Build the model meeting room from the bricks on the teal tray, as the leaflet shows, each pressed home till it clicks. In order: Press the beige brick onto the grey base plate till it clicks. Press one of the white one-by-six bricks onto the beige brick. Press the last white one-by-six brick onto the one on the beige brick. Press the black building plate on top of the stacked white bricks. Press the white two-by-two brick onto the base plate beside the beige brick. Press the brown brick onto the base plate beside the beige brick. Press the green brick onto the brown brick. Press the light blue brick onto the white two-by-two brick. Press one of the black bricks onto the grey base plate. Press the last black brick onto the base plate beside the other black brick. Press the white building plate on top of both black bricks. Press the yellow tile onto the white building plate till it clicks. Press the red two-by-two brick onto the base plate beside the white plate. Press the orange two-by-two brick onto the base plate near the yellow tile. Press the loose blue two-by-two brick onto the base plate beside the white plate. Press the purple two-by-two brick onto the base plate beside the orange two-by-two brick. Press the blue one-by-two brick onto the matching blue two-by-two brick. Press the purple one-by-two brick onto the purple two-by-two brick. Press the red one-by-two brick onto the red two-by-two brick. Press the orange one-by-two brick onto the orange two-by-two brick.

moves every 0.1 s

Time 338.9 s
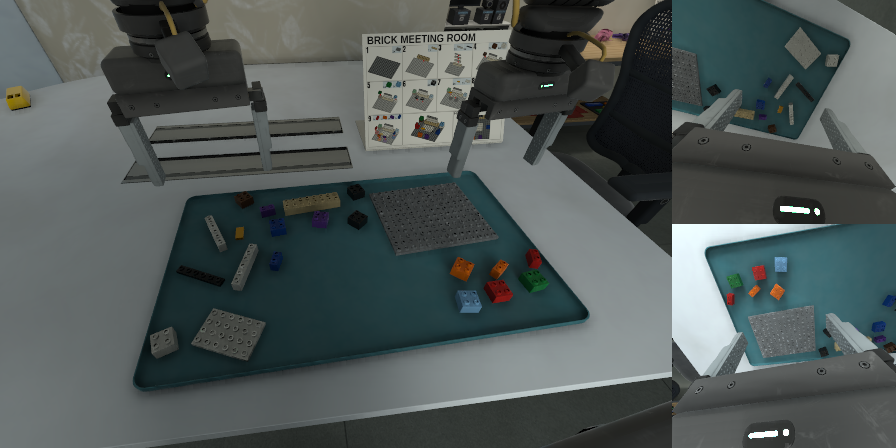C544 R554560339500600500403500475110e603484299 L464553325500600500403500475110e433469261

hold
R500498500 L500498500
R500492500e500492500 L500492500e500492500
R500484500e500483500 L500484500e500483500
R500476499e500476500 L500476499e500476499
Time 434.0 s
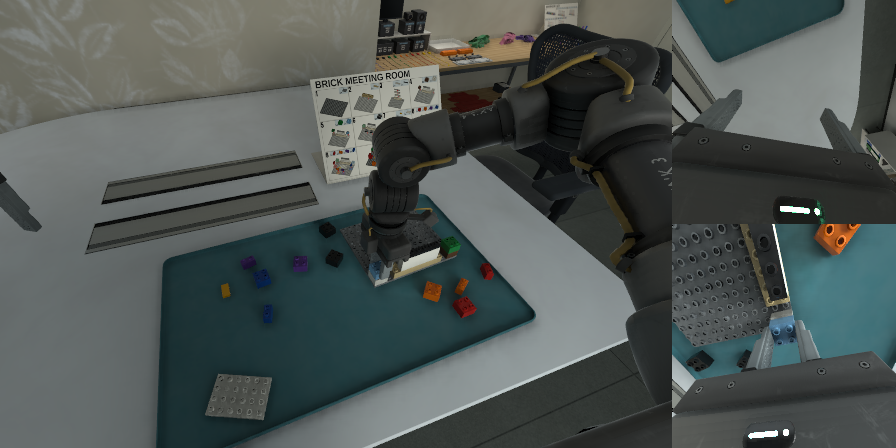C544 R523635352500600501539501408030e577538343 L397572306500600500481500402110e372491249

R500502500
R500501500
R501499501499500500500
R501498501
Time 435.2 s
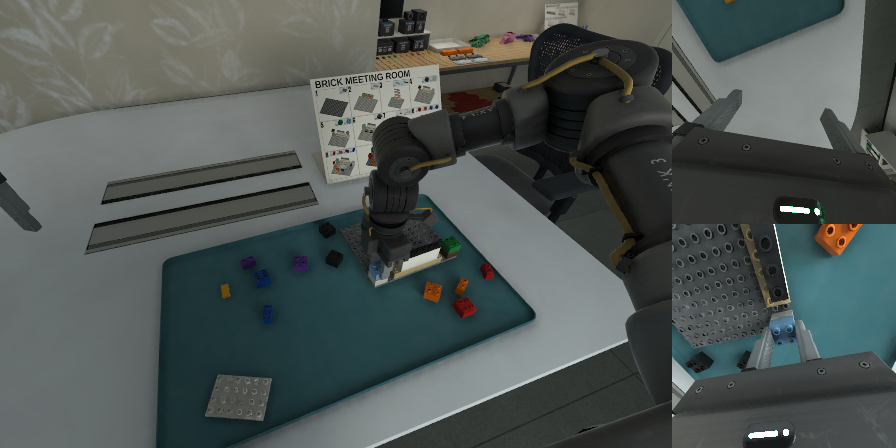C544 R523635352500600500539500408030e577538343 L397572306500600500481500402110e372491249

R500508500e497503501
R500510500e497503501
R500510500
R500510500
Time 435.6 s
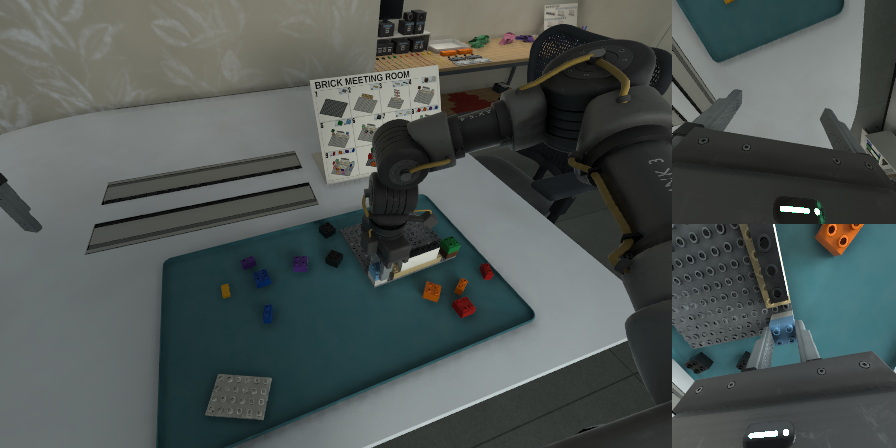C544 R523636352500600501539501408030e576538343 L397572306500600500481500402110e372491250

hold
R500506500
R500503500
R500502500
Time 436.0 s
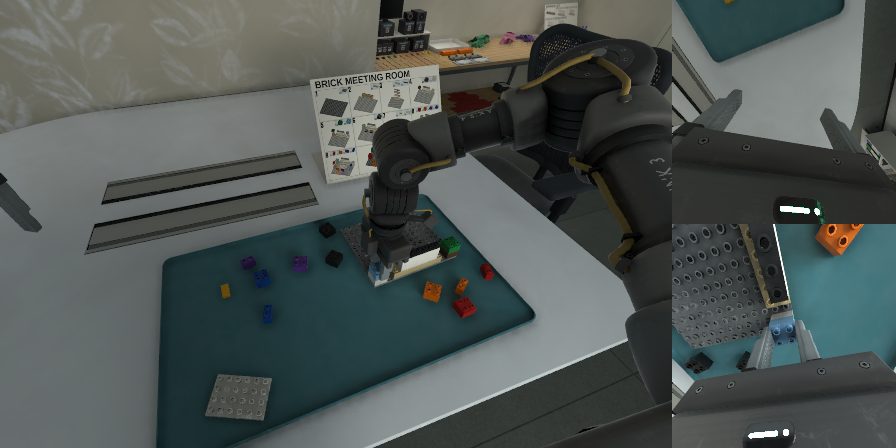C544 R523636352500600500539500408030e577538343 L397572306500600500481500402110e372491249

hold
hold
R500502500500500500512
hold
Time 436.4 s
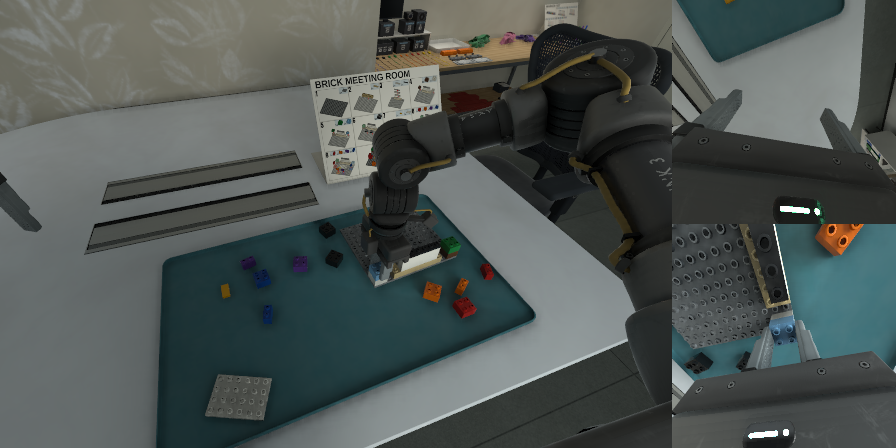C544 R523636352500600500539500408037e577538343 L397572306500600500481500402110e372491249

hold
hold
R500498499
R500490499
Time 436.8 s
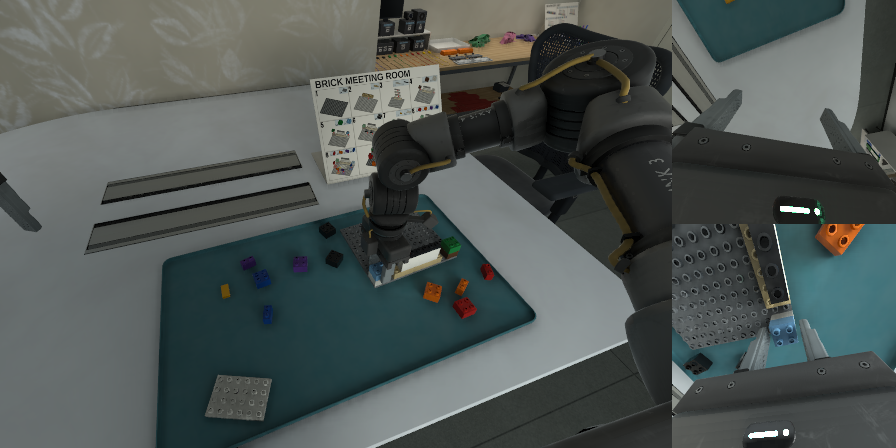C544 R523636351500600500539500408042e577538342 L397572306500600500481500402110e372491249

R500481500500499500500
R497477502500494500500
R494479503500489500508
R488487507500485500500
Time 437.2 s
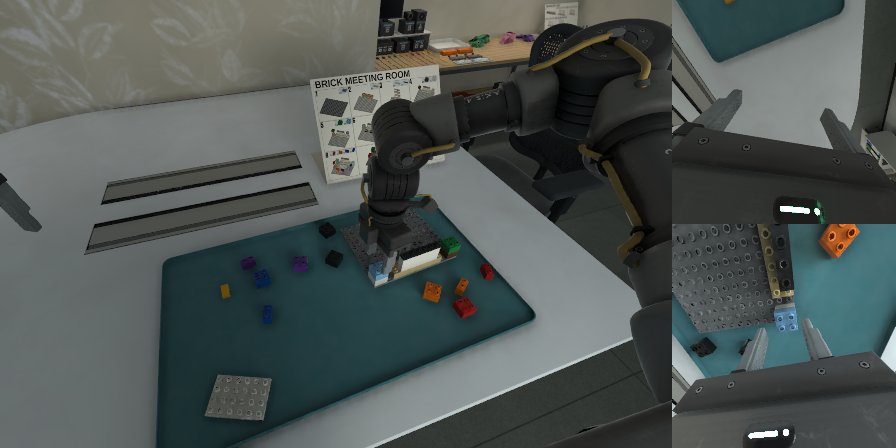C544 R522628352500600500548501412050e576533342 L397572306500600500481500402110e372491249

R482493510500482500500
R479499512500481499500
R479502512500481499500
R479504512500481500500
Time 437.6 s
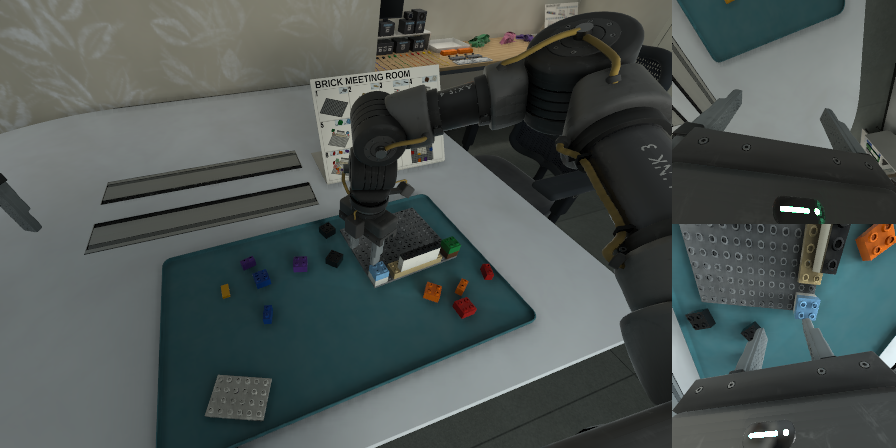C544 R514627357500600500569500428050e568532342 L397572306500600500481500402110e372491249

R479505511500481501500e476498500
R480505511500481500500e475499500
R480505511500481500500
R480505511500482500500
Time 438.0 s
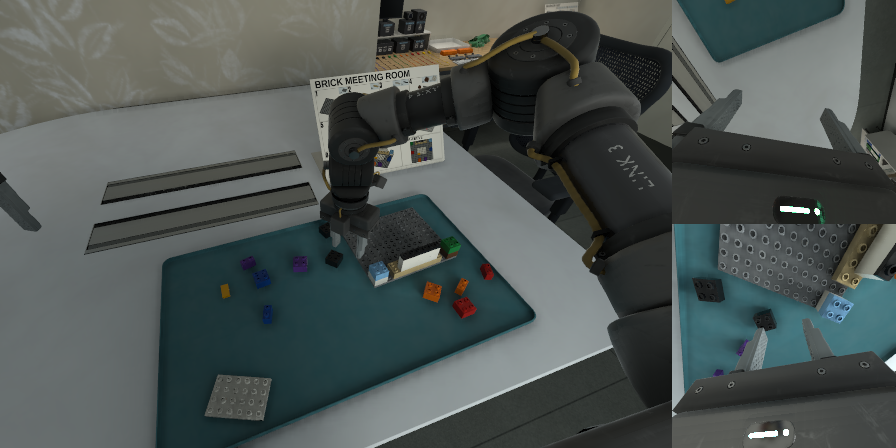C544 R505629361500600499586500449050e558532342 L397572306500600500481500402110e372491249

R481506511500483500500
R485504509501486500500
R489503506501490501500
R494502504500493501500
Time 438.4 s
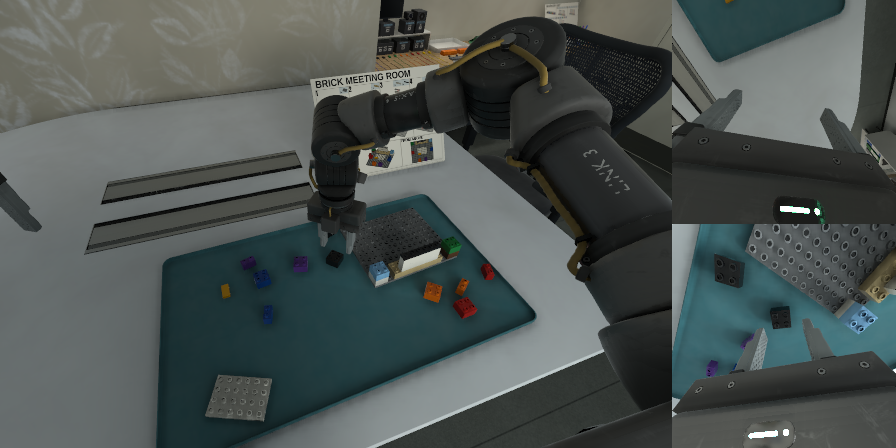C544 R500631365500600500594500465050e551533342 L397572306500600500481500402110e372491249

R497501503500496500500
hold
R499500500
hold
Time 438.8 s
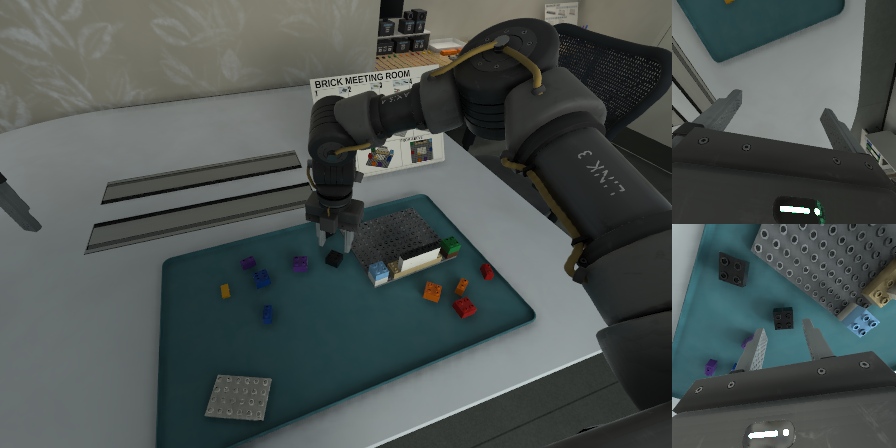C544 R499631365500600500594500467050e549533342 L397572306500600500481500402110e372491249

hold
hold
R500503499500503500500
R500508499500506500500
R499513500500509500500
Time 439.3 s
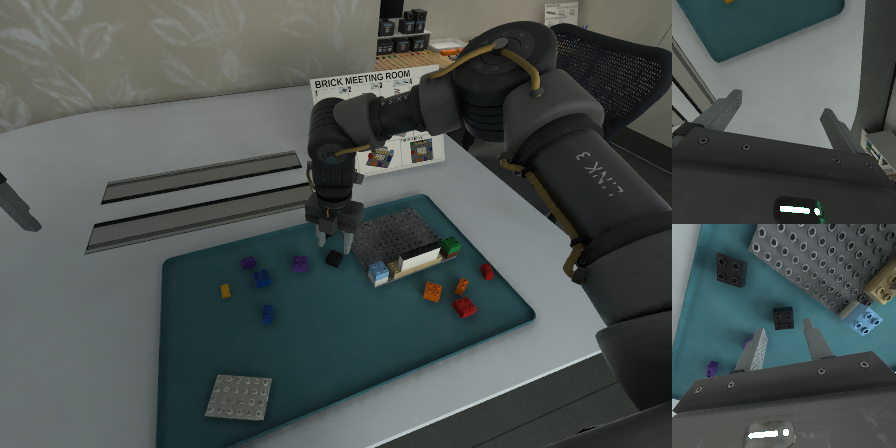C544 R499632365500600500593500463050e549535342 L397572306500600500481500402110e372491249

R499516501500511500500
R499518500500508500500
R500519499500504500500
R500514500
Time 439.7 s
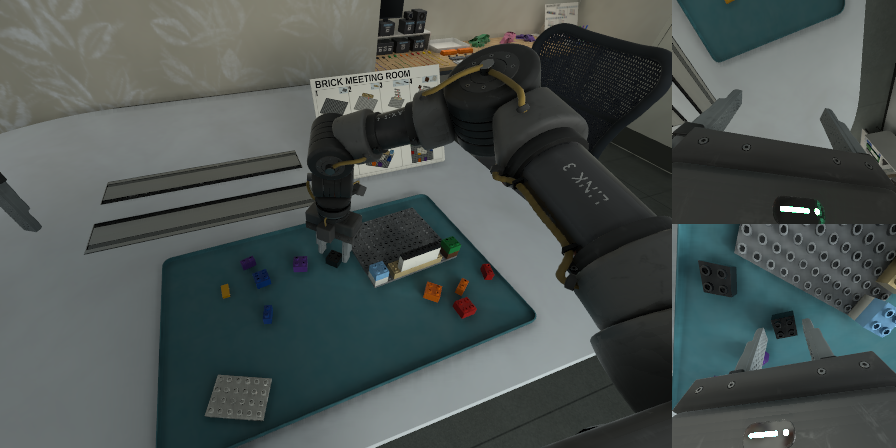C544 R499639365500600500589500454050e548540343 L397572306500600500481500402110e372491249

R500510500
R500504500
hold
hold
R501500500500500500460
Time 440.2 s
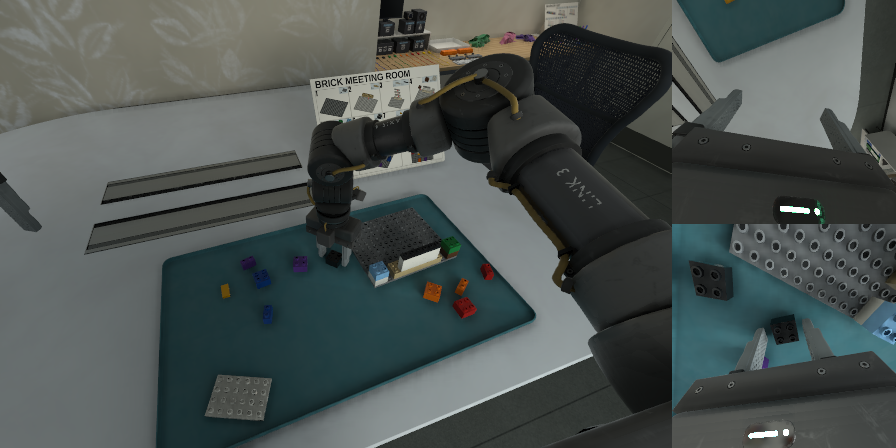C544 R498642365500600500589500454050e548542343 L397572306500600500481500402110e372491249

R501500500500500500460
R500500500500500500460
R500500499500500500460
R500500499500500500467
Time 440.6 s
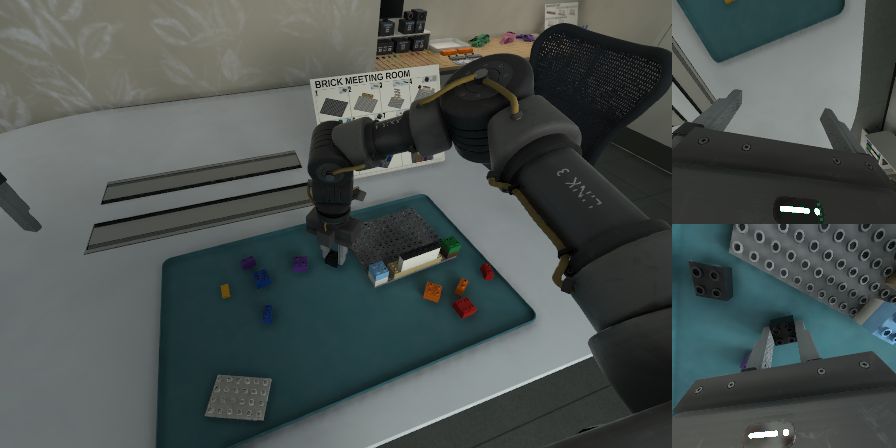C544 R499642365500600500589500454030e548542343 L397572306500600500481500402110e372491249

hold
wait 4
R500490500500499500500
R503480501500497500500
R512474505500491500500
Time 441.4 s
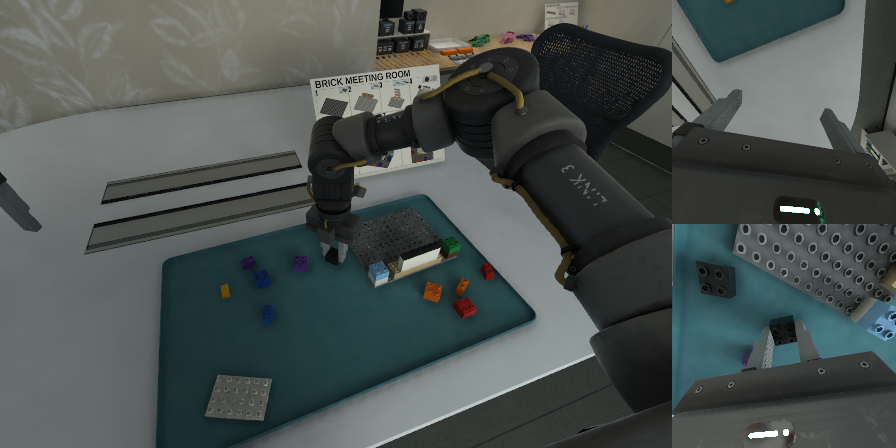C544 R499638365500600500589500455030e549540343 L397572306500600500481500402110e372491249

R523477508500485500500e520477498
R534484512500481500500e526480498
R539492514500480500500e531489499
R542497515500480500500e533500501
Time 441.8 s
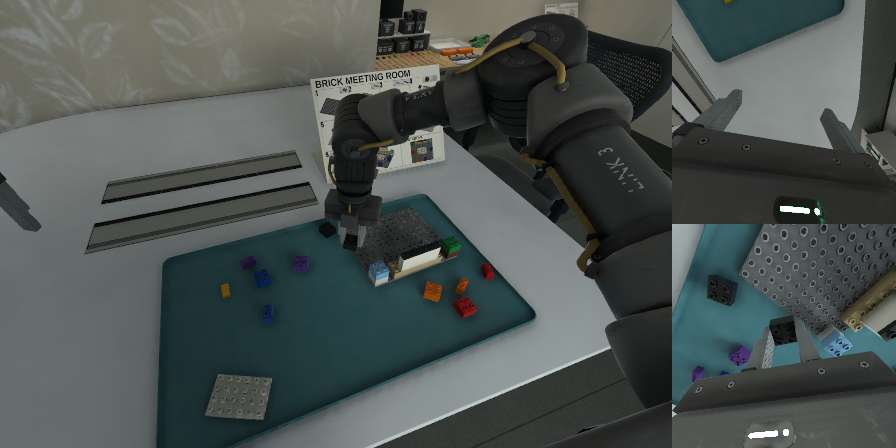C544 R511631370500600500597500477030e558532343 L397571306500600500481500402110e372490249

R541498516500480500500
R542499516500480500500e533502499
R541499515500480500500e532503498
R541500514500480500500e531508498
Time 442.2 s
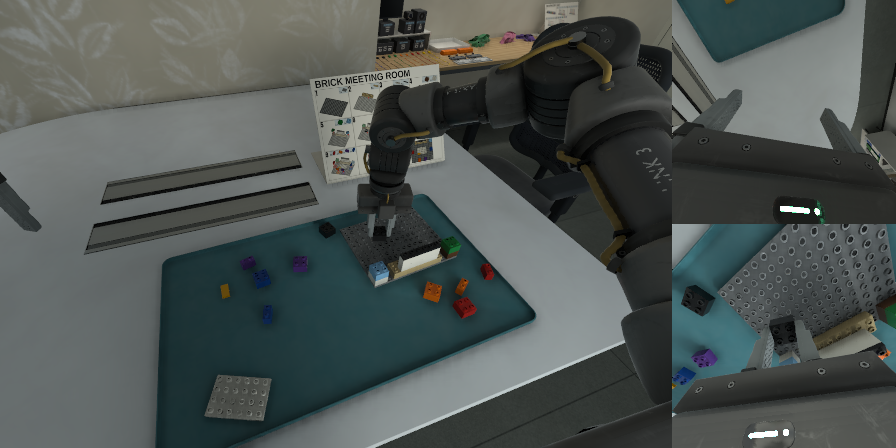C544 R527631376500600500600500505030e571533342 L397572306500600500481500402110e372491249

R540501515500480500500e527509498
R538507514500480500500e525512498
R533512512500482500500e519514499
R522518508500486499500e511514500
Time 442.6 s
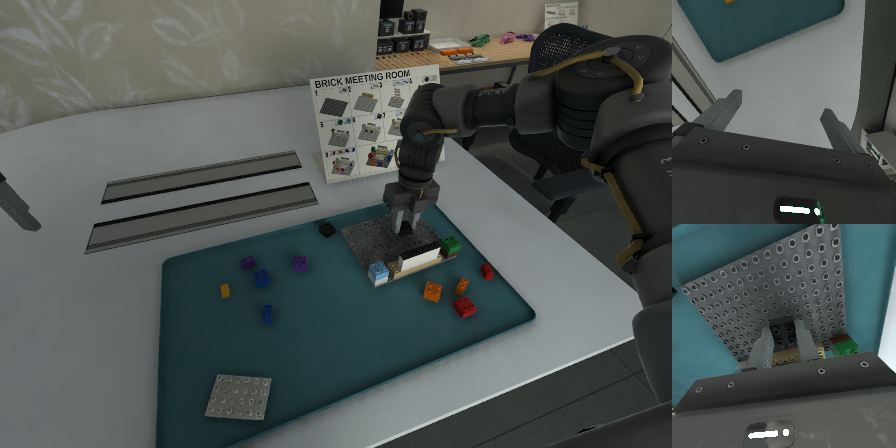C544 R542633381499600500595501532030e581538341 L397571306500600500481500402110e372491249

R510518504501492499500e503511501
R502515501501496500500
R499510499
R499504499500500500500
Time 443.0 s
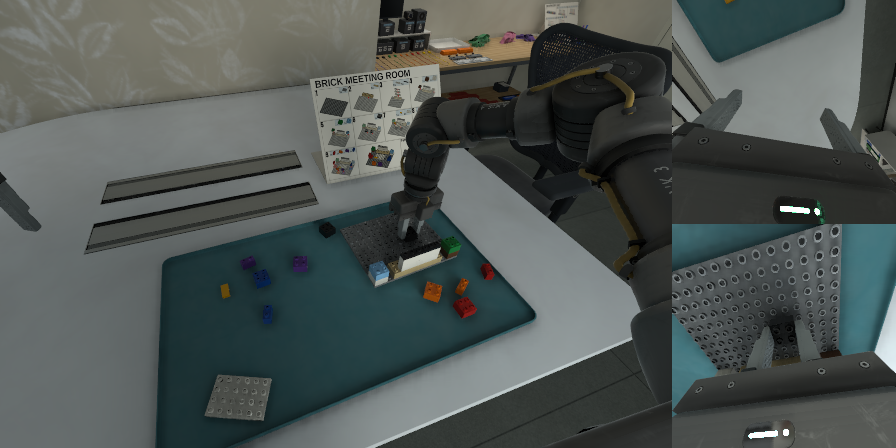C544 R545639382500600500592500539030e583541342 L397572306500600500481500402110e372490249

hold
hold
hold
hold
R501505499
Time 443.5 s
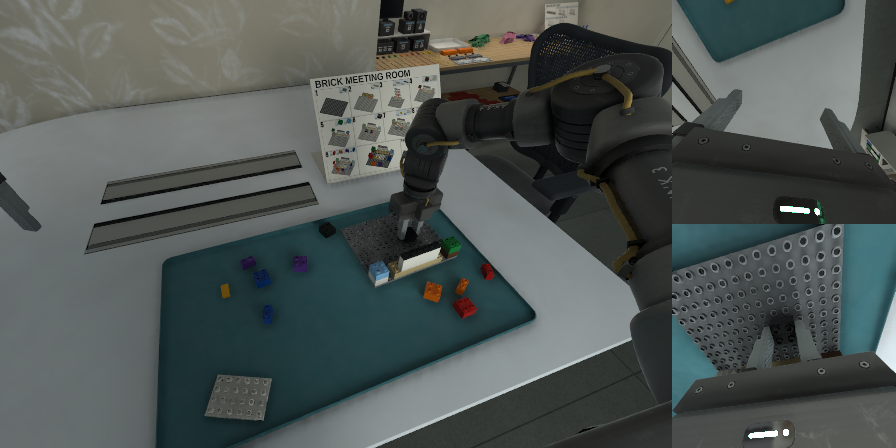C544 R545640382500600500592500539030e582542342 L397572306500600500481500402110e372491249

R501508499
R501510499
R501511499
hold
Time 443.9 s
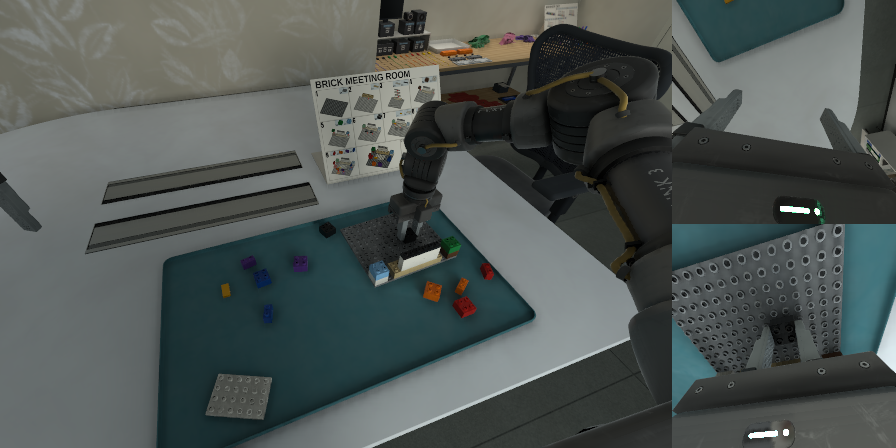C544 R545640383500600501592499539030e582543343 L397572306500600500481500402110e372491250

hold
R501507499
R501503499
hold
hold
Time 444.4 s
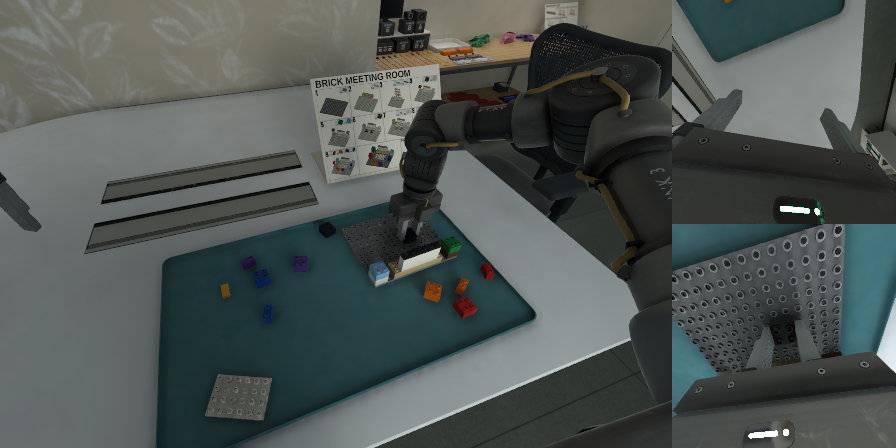C544 R545640382500600500592500539030e582542342 L397572306500600500481500402110e372491249

hold
R501502499499500500512
hold
hold
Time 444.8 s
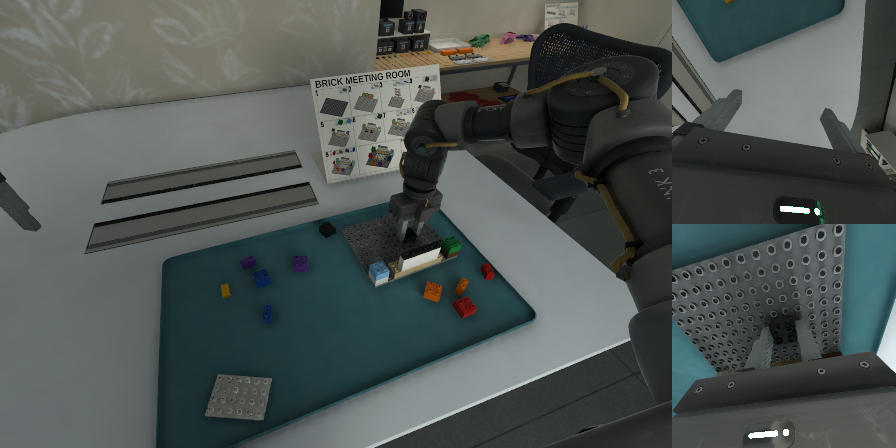C544 R545641382500600500592500539040e582542342 L397571306500600500481500402110e372490249

R500501500
R499498501
R499490500
R498481501
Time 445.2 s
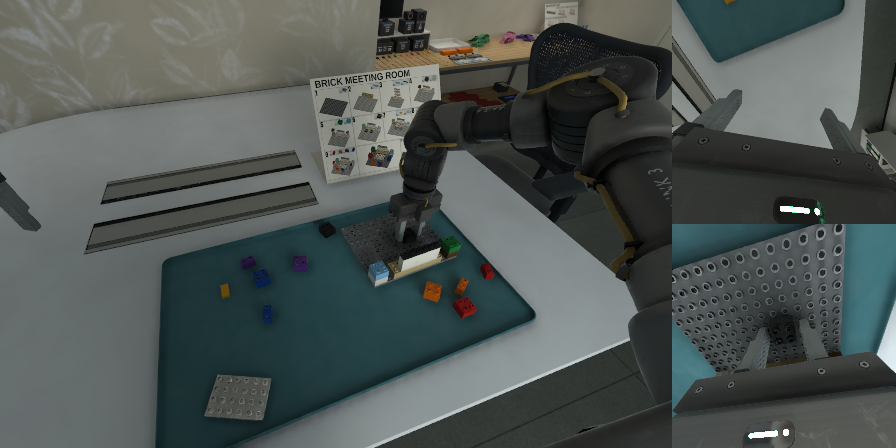C544 R545640382500600499592500539042e582542342 L397571306500600500481500402110e372490249

R493473502
R485469503500501500508
R472471506500502500500
R460476509500503500500
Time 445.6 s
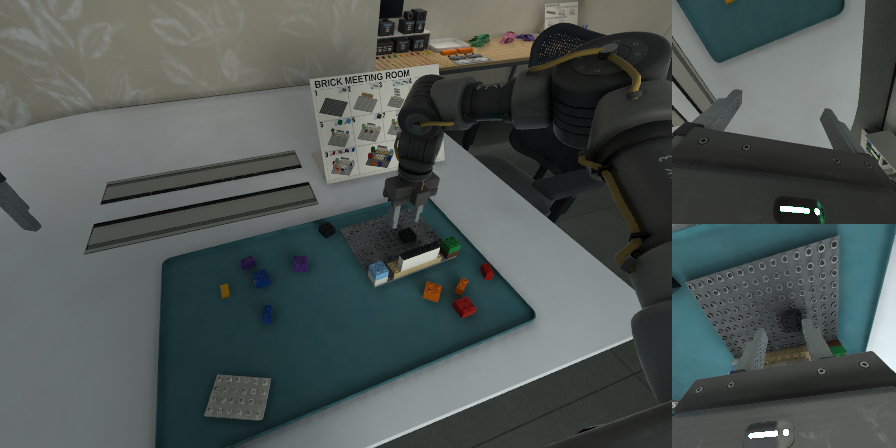C544 R539628384500600500593500538050e577536342 L397571306500600500481500402110e371490249

R453483510500503500500
R455486510500503500500
R463490509
R475493506500501500500
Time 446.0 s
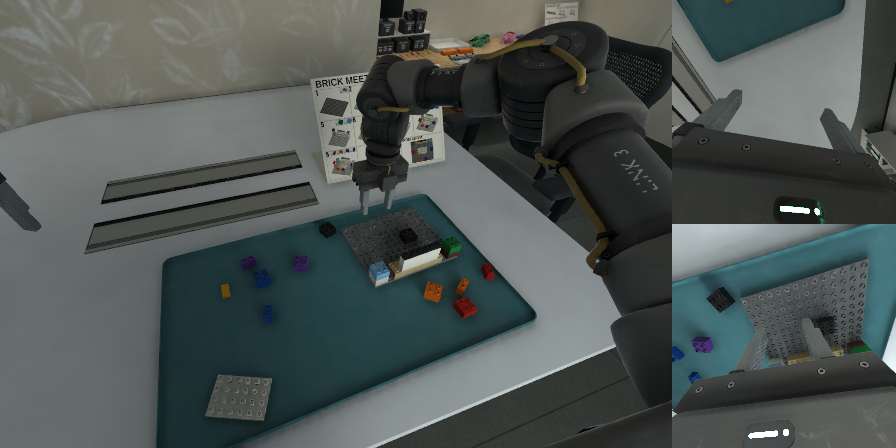C544 R522622387500600500594500534050e561534343 L397572306500600500481500402110e372490249

R487497503
hold
R501500500
hold
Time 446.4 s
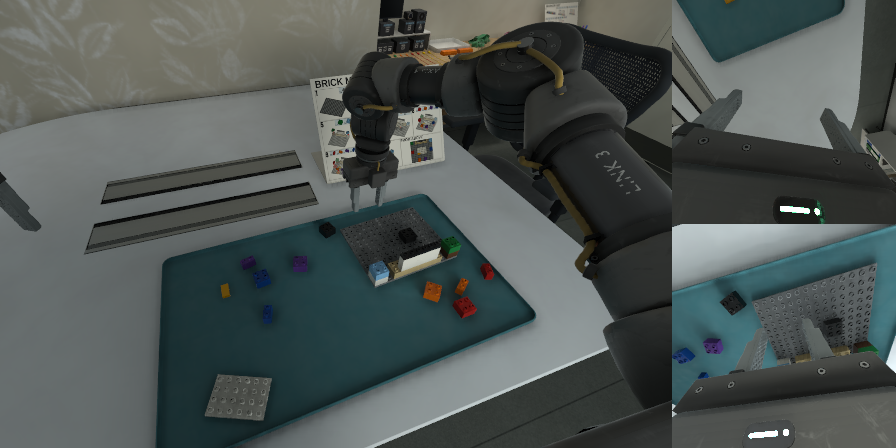C544 R518621388500600500594500534050e556534343 L397571306500600500481500402110e372490249

hold
B500500505
B500500519
R499499500 L499500499 B500500536
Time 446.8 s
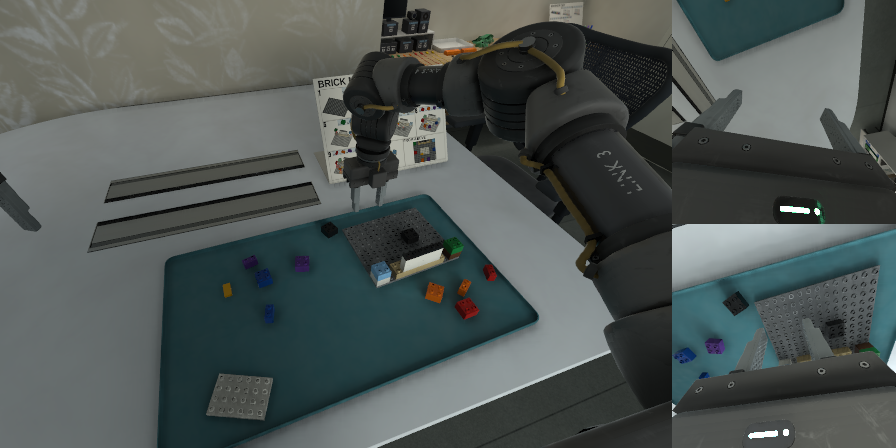C544 R518622388500600500594500534050e556534343 L397571306500600500481500402110e371490249

R497499499 B500500546
B500500542
B500500529
hold
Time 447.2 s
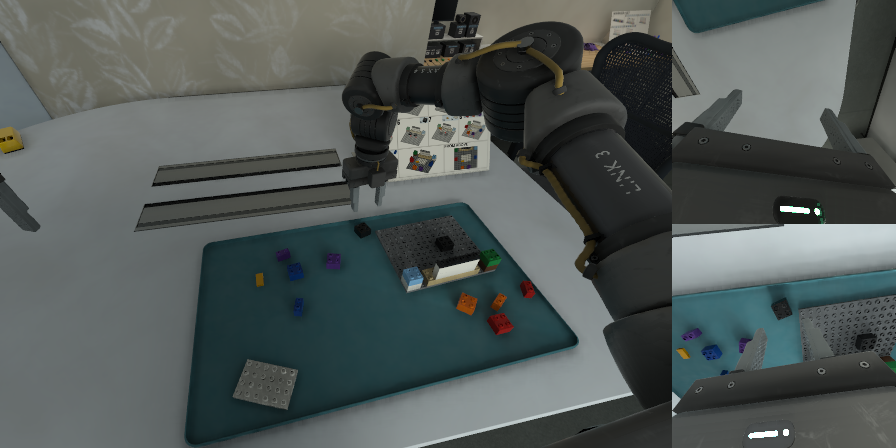C544 R518621388500600500594500534050e557534343 L397572306501600500481500402110e373491249

R506501501
hold
hold
L499500500
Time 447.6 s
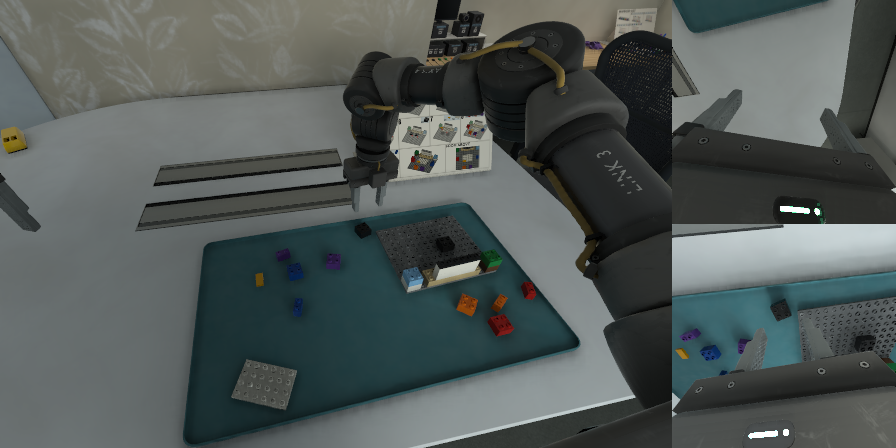C544 R518622388500600500594500534050e555534342 L397571306500600500481500402110e370491248

hold
hold
hold
hold
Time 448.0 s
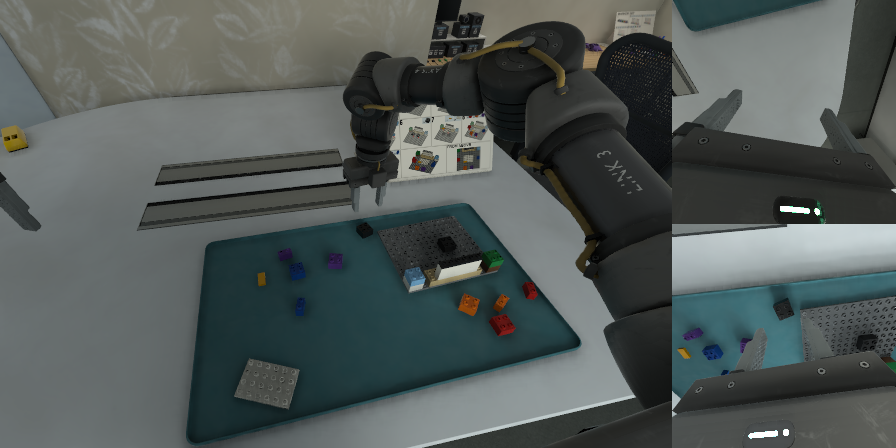C544 R519621388500600500594500534050e557534343 L397572306500600500481500402110e373491249

R502509501
R500516500
R498520500
R498518500
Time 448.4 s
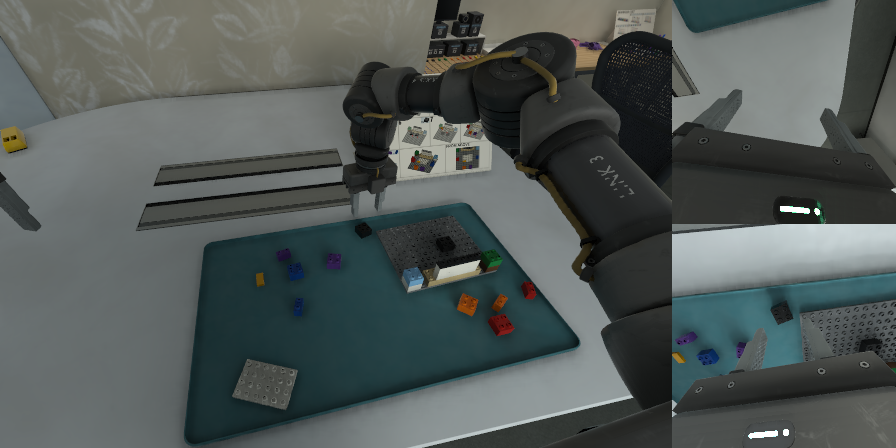C544 R518626388500600500594500534050e556538343 L397571306500600500481500402110e372490249

R499515500
R500509500
R501504500
hold
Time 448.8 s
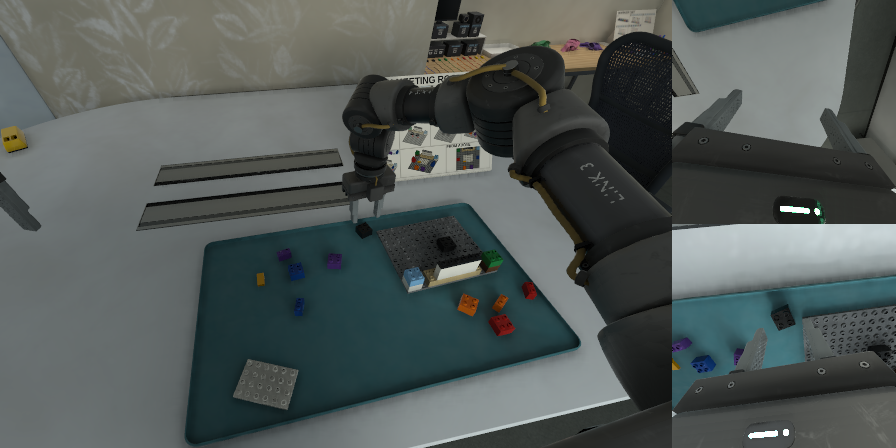C544 R518631388500600500594500534050e555540344 L397571306500600500481500402110e372490249

hold
hold
hold
R500500500
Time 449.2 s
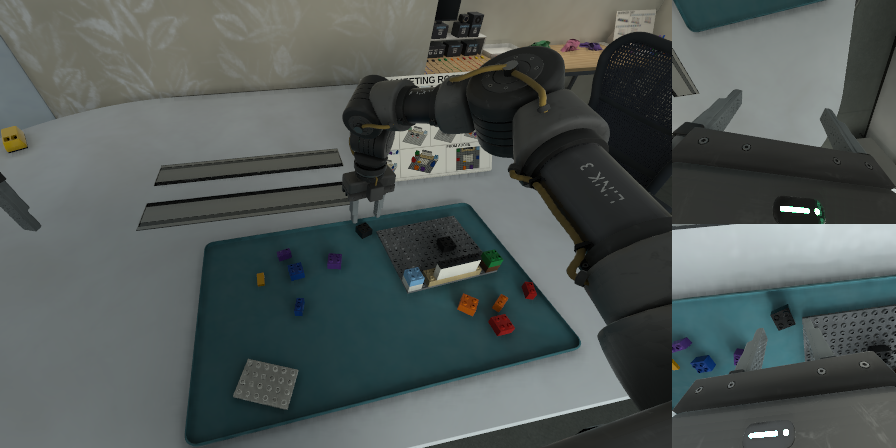C544 R518631388500600500594500534050e556540344 L397571306500600500481500402110e372490249

R500502500500499500500
R500505500501496500500
R499510499501491500500
R499513499500487500500
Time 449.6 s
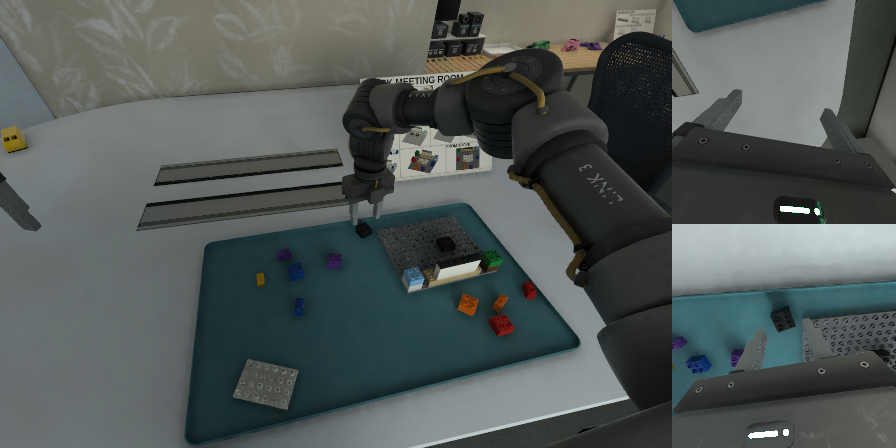C544 R518633388500600500592500539050e556541344 L397571306500600500481500402110e372490249

R498516499500488500500
R499519500500492500500
R500518500
R501513500
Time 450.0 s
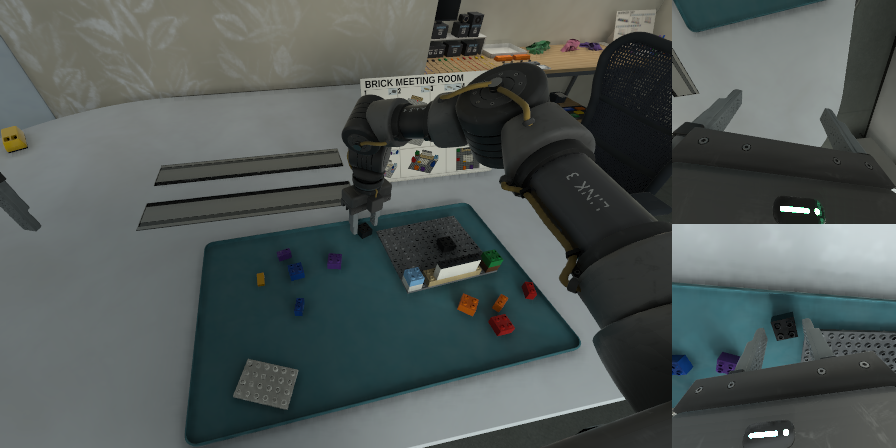C544 R517640388500600500586500550050e554546344 L397571306500600500481500402110e372490249

R500507500
R500504500
hold
hold
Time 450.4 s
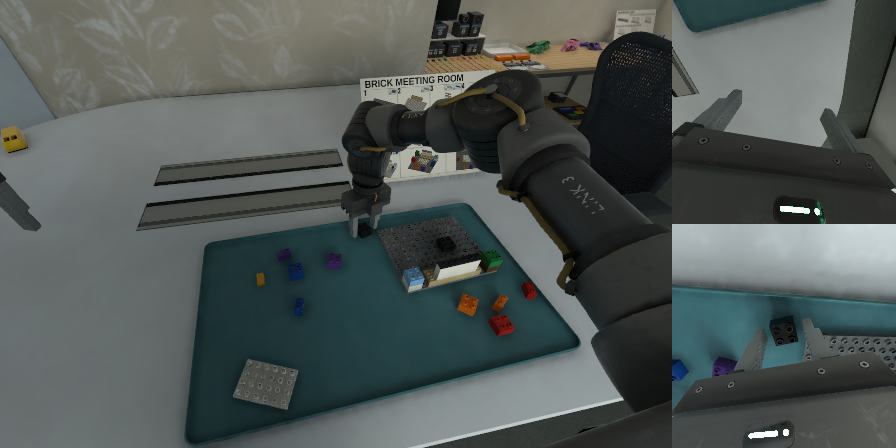C544 R517642388500600500586500550050e554547344 L397571306500600500481500402110e372490249

R500499500500500500460
R500499500500500500460
R500500500500500500460
R500500500500500500460
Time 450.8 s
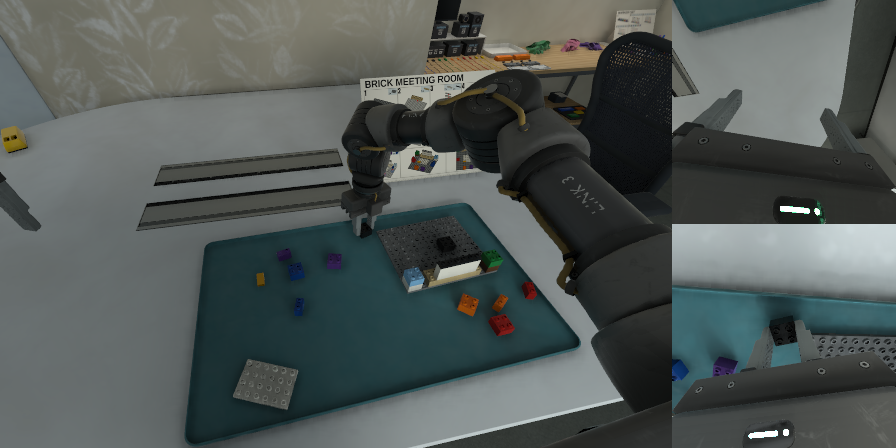C544 R517642388500600500586500550031e554547344 L397571306500600500481500402110e372491249

R500500499500500500469
hold
hold
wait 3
R500490500
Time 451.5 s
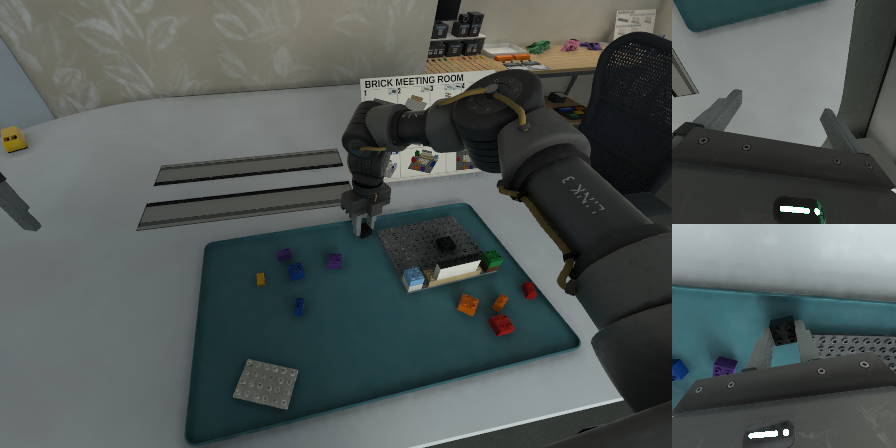C544 R517642388500600500586500550030e554547344 L397571306500600500481500402110e372491249

R503480499500501500500
R512474494500504500500
R525477486500506500500
R538484480500508500500
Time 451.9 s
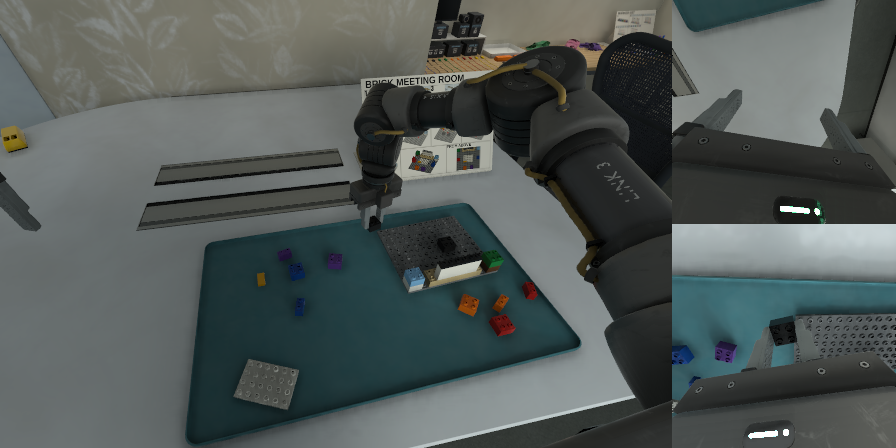C544 R524632385500600501589500545030e562540344 L397572306500600500481500402110e372491249

R547491477499509500500
R551496475499510500500
R550500474499510500500e555494488
R544506476499509500500
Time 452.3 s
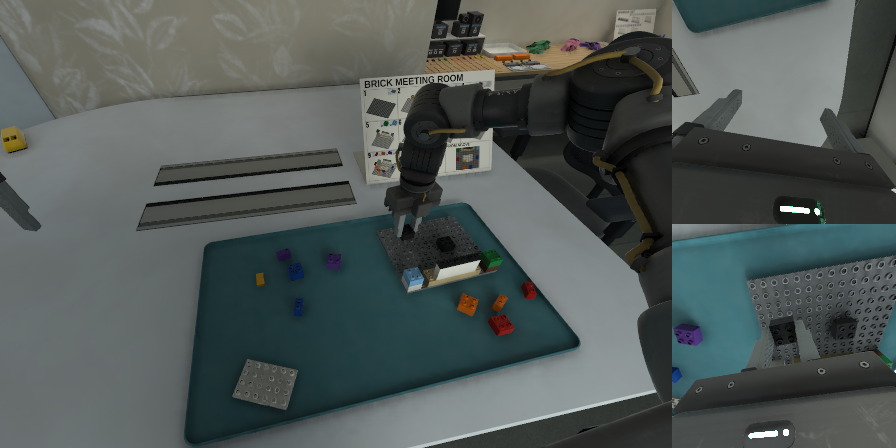C544 R543631375500600500595500533030e584537341 L397571306500600500481500402110e371491249

R537512480500508500500
R523518488500505500500
R510519495500503500500
R502515499
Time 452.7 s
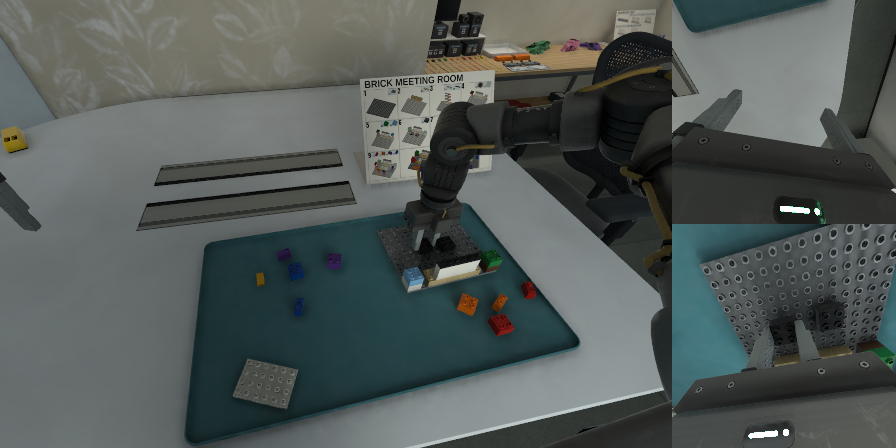C544 R551638371500600500597500526030e595540338 L397571306500600500481500402110e371491249

R500510500
hold
R500502500
hold
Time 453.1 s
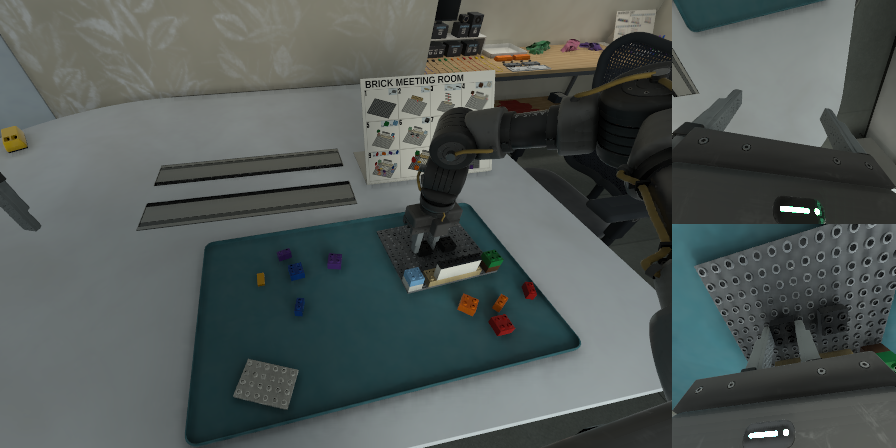C544 R552640371500600501597500526030e595542338 L397571306500600500481500402110e372491249

hold
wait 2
R500504500
R500507500
R500510500
